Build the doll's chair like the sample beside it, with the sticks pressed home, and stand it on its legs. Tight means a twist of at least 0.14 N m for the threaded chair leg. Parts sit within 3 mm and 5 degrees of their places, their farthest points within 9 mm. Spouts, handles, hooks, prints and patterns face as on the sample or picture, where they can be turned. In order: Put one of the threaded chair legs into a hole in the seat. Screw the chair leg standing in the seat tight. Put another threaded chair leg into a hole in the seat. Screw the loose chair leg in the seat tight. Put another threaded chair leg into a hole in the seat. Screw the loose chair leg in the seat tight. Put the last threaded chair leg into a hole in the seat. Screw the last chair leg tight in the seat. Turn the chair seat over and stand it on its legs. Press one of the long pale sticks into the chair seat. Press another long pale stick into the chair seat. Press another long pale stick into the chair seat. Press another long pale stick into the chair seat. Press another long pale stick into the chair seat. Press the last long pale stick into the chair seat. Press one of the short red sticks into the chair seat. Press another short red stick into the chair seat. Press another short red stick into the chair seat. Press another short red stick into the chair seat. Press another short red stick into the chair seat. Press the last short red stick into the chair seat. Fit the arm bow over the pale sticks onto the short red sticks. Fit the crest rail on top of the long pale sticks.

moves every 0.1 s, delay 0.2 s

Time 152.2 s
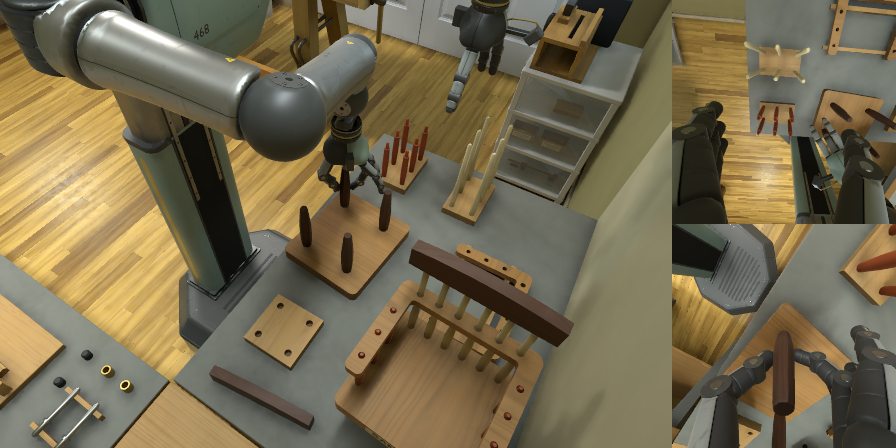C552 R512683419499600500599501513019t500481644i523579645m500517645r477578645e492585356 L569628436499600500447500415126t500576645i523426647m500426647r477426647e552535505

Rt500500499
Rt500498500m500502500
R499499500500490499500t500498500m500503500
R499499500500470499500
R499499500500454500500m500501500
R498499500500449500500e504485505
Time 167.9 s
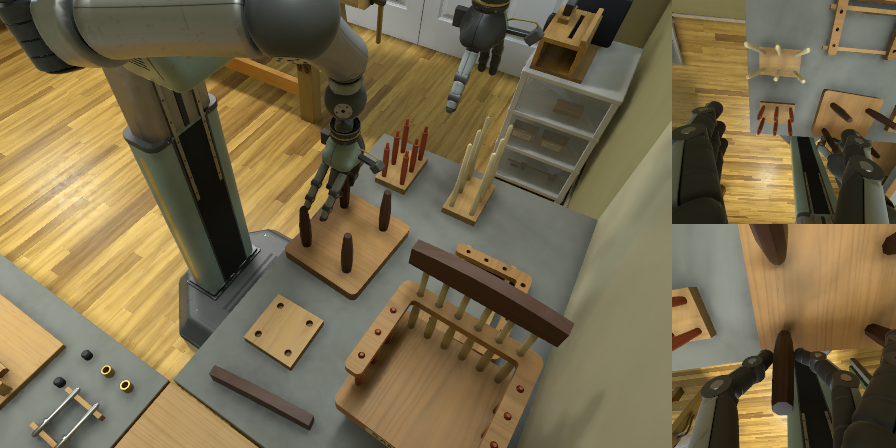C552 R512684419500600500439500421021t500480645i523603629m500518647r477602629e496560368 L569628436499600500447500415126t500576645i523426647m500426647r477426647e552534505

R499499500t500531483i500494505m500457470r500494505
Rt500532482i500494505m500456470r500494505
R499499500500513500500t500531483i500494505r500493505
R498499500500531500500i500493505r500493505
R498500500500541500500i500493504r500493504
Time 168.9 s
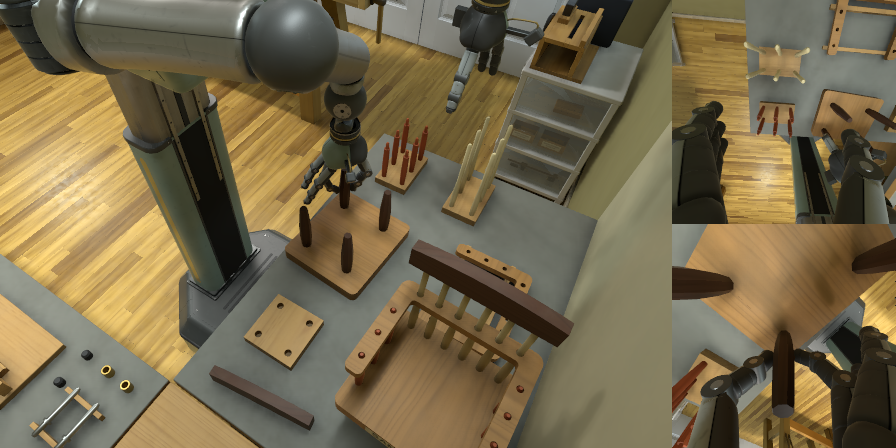C552 R512684419500600500401500489017t500482644i523585642m500517645r477584642e496567364 L569628436499600500447500415126t500576645i523426647m500426647r477426647e552534505

R498504500500540501500i500496502
R498504501500536501500e500511498
R498505501500530500500t500530484i500499500r500499500
R498505501500525500500i500499500
R498505500500517500500
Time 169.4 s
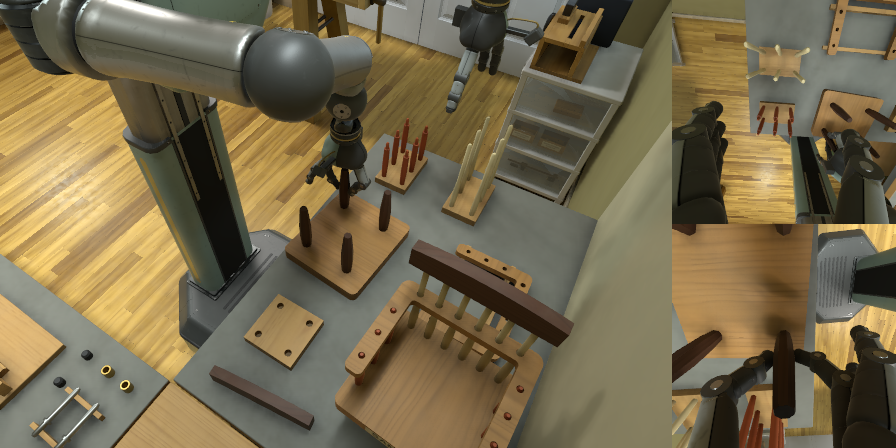C552 R512685419500600500419500559017t500482643i523578645m500517645r477580645e495574360 L569628435499600500447500415126t500576645i523426647m500426647r477426647e552534505

Rm500456471r500499500
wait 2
R498503500t500520491m500468484
R498501500t500505499m500492498
R498501500t500499500m500500501
R498501500m500500499
Rt500500499m500500499
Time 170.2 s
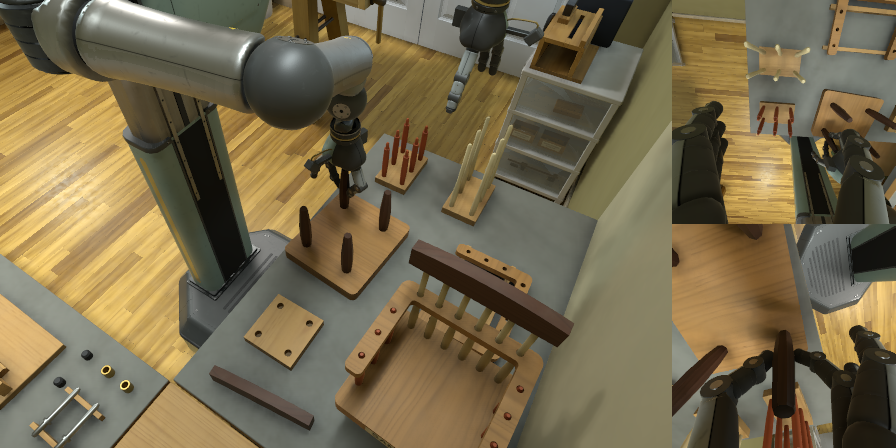C552 R512685419500600499432501573017t500482643i523578645m500517645r477578645e494576360 L569628436499600500447500415126t500576645i523426647m500426647r477426647e552534505

Rt500500499m500500499
Rt500498500m500502500
Rt500498500m500502500
Rt500498500
R498499500
R498497500500497500500i500503499m500501500r500504499
R498496499500495500500t500499501i500525484m500501501r500525484
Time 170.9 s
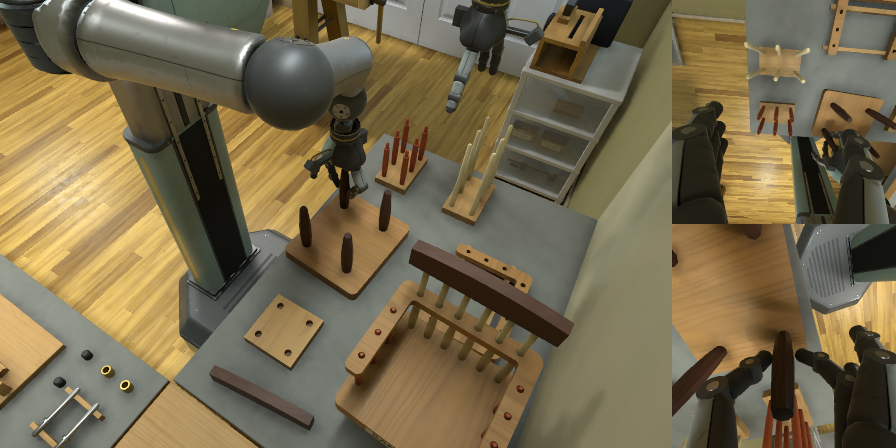C552 R512685420500600500432500574025t500478643i523578645m500520646r477578645e494576360 L569628436499600500447500415126t500576645i523426647m500426647r477426647e552534505

Rt500503501m500497501
Rt500506501m500493501
R499500500t500510501m500490500
Rt500502499i500501499m500496498r500501499
Rt500513494i500498502m500478489r500496503
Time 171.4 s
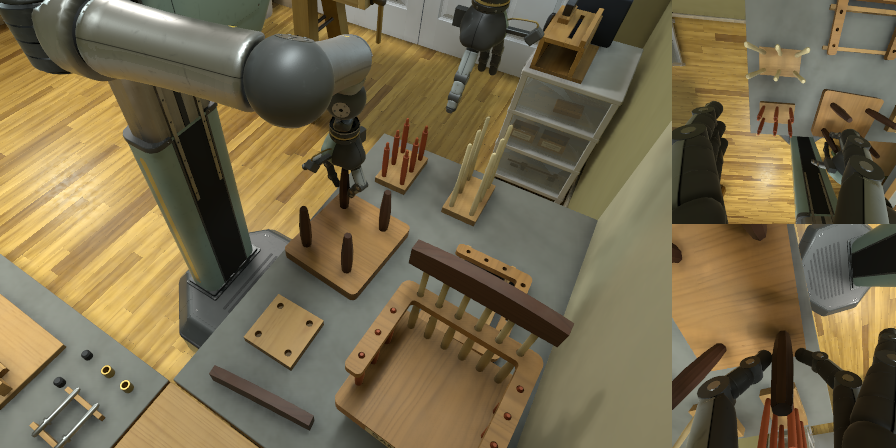C552 R511684419500600500429500570023t500478644i523601631m500519647r477601631e494575360 L569628436499600500447500415126t500576645i523426647m500426647r477426647e552534505

Rt500524487i500495505m500462476r500494505
Rt500530483i500494505m500457470r500494505
Rt500529484i500494505m500458472r500494505
R497497499501499499500t500531483i500494505m500456470r500493505
R496493497502499499500i500493505r500493504
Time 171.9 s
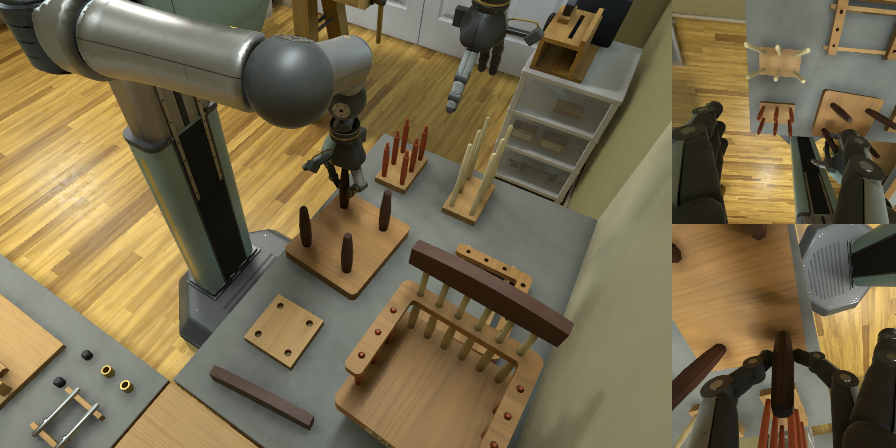C552 R512684419500600499429500571017t500481644i523598633m500516645r477597634e494575360 L569628436499600500447500415126t500576645i523426647m500426647r477426647e552534505

R495489495503500498500t500530484r500493504
R494486493503500498500r500493504
R493485492504500497500i500496502r500493504
R493482491506500495500i500496502r500493504
R492482489508500494500i500496502r500493503
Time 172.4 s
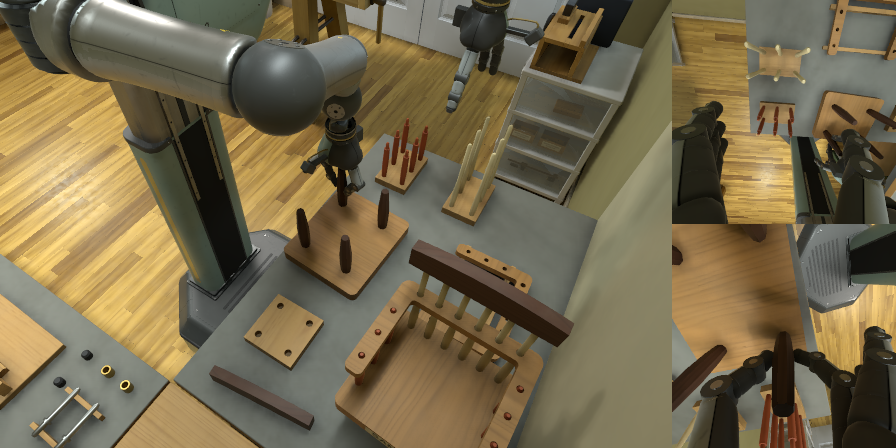C552 R510682418502600503429499570017t500481644i523590639m500516645r477588640e492574354 L569628436499600500447500415126t500576645i523426647m500426647r477426647e552534505

R491482488509500493500i500495503m500456471
R490482486510500491500
R488482485511500491500
R487483484511500491500e450502459
R487484483511500490500e442506460
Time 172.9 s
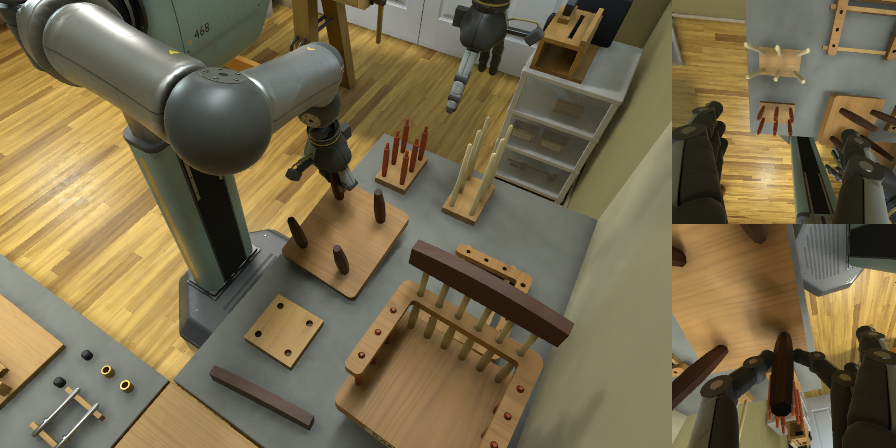C552 R506672412513597519428496570017t500481644i523583643m500516645r477578645e477571335 L569628436499600500447500415126t500576645i523426647m500426647r477426647e552534505

R486484481512500489500e432511461
R484485480513500490500e425513466
R483487479513500490500e420513474
R483488479513500489500
R483489478513501489500
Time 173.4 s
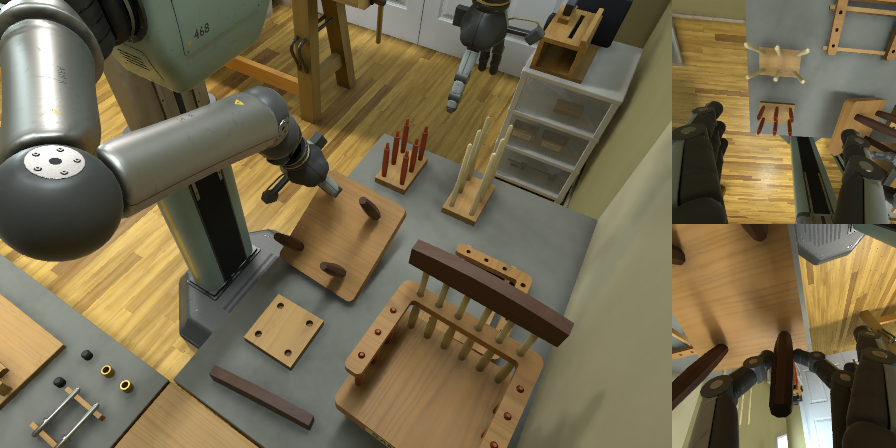C552 R501665405528588539427493569017t500481644i523582644m500516645r477578645e444576313 L569628435499600500447500415126t500576645i523426647m500426647r477426647e552534505

R483490478512501490500
R482492478512500490500
R482494478513500489500
R482496478513501489500
R482498478512501490500
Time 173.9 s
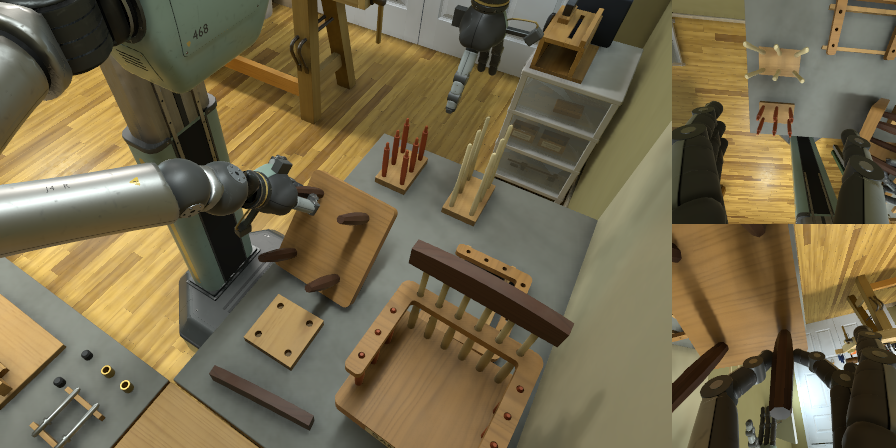C552 R492659394543568559426490567017t500481644i523582644m500516645r477578645e401582310 L569628435499600500447500415126t500576645i523426647m500426647r477426647e552534505

R483499479512500490500
R483501479512500490500
R483503480512500491500
R483505481512501491500
R484507482511501492500
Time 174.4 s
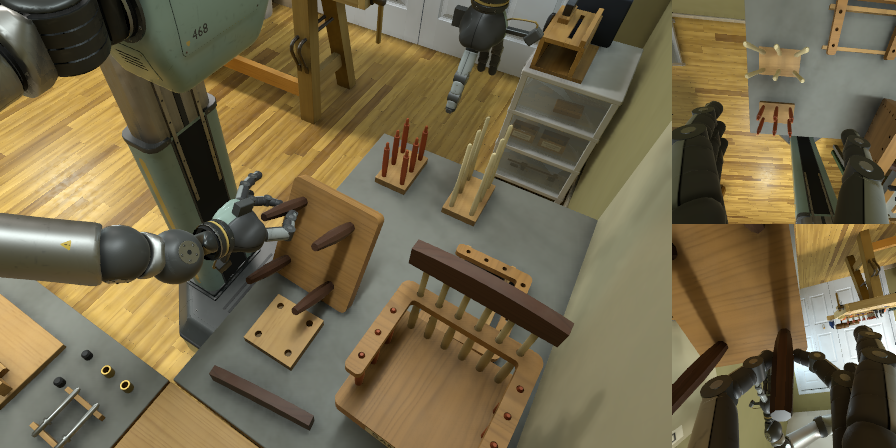C552 R483657381555539574424488563017t500481644i523582644m500516645r477578645e380584316 L569628435499600500447500415126t500576645i523426647m500426647r477426647e552534505

R484509484510500492500
R485510486510500493500
R487512487510500493500
R488512488510500494500
R489512490509500494500
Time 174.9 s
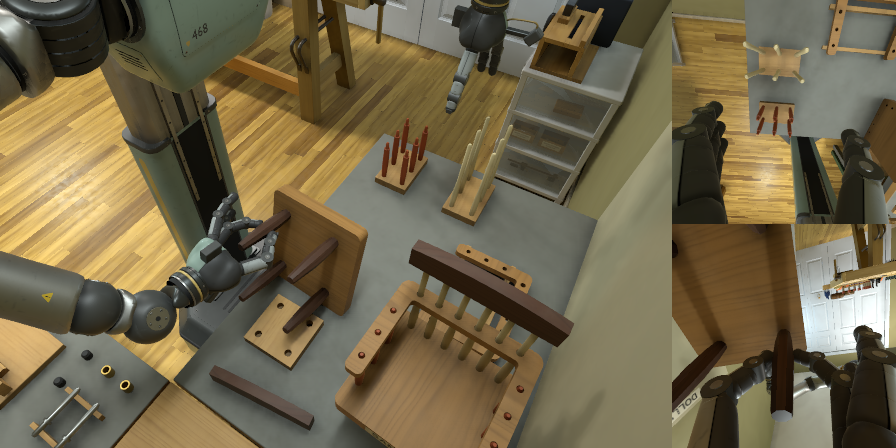C552 R475659370560514579422487561017t500481644i523582644m500516645r477578645e378586317 L569628435499600500447500415126t500576645i523426647m500426647r477426647e552534504

R491511493508500495500
R493509494507500495500
R495508495507500495500
R495508496507500496500
R496506498505500498500
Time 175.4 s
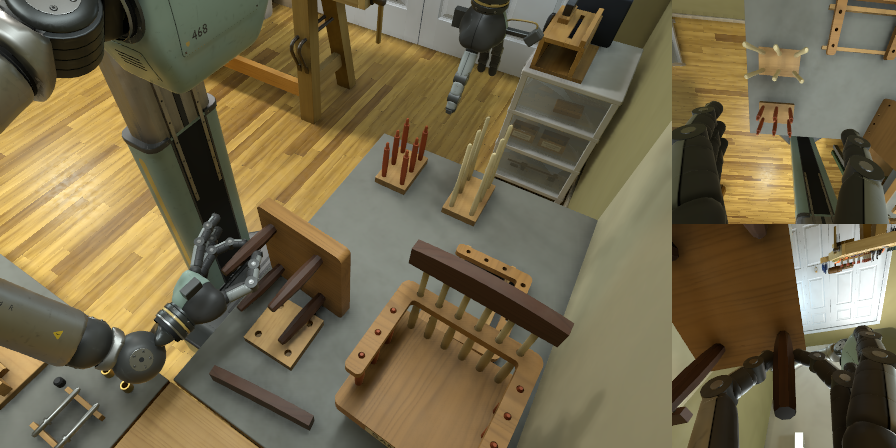C552 R469663362560494580420487559017t500481644i523582644m500516645r477578645e385594315 L569628435499600500447500415126t500576645i523426647m500426647r477426647e552534504

hold
hold
hold
R501502503
Rt500521490i500499500m500460477r500500501
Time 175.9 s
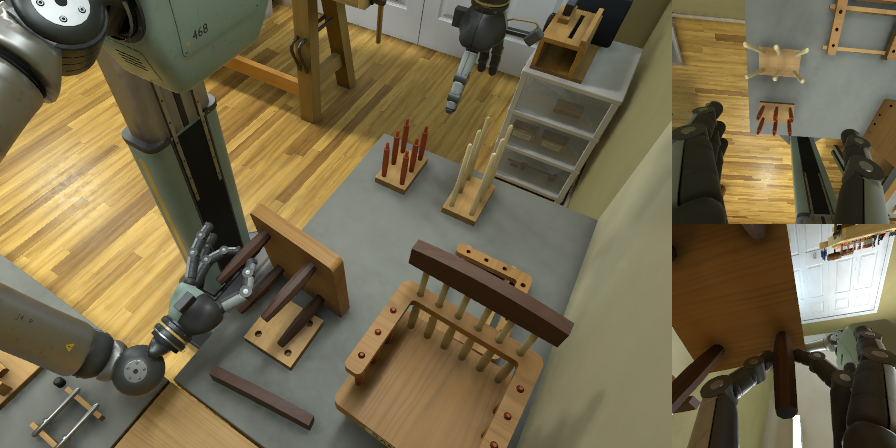C552 R467665360559486579419487558017t500481643i523582644m500516646r477578645e387601316 L569628435499600500447500415126t500576645i523426647m500426647r477426647e552534504

Rt500508500i500498501m500481494r500499501
Rt500480508i500495501m500510504r500497501
Rt500452504i500494502m500539505r500496501
Rt500449500i500495502m500550502
R502500502500500500500t500463495m500543497
Rt500479494m500525495
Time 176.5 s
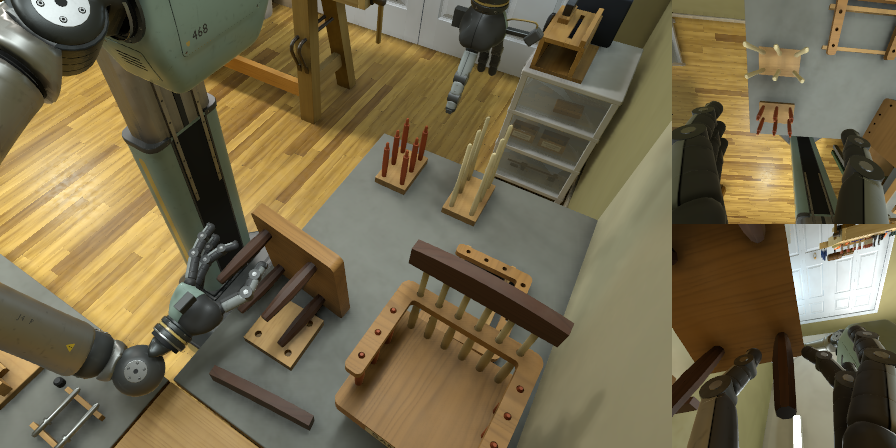C552 R467665360559486579420487558046t500464651i523576646m500528651r477575646e388601316 L569628435499600500447500415126t500576645i523426647m500426647r477426647e552534504

Rm500512496
hold
Li500498499r500498499
Li500491496r500491496
Li500483491r500483491
